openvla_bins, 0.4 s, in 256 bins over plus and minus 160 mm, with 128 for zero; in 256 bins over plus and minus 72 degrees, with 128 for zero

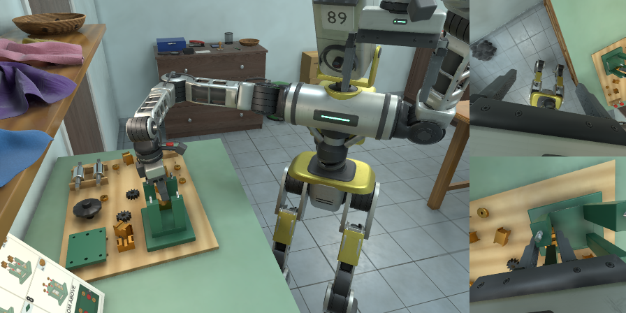R -203 102 932, 15 82 56, 32 49 -81, 33. L 247 -113 541, 0 86 51, -91 -21 35, 110. Base. Camera 1486, 0 -86 -51

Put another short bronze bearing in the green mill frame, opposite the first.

127 88 101 128 128 128 76 128 128 128 128 128 128 255 128 128 128
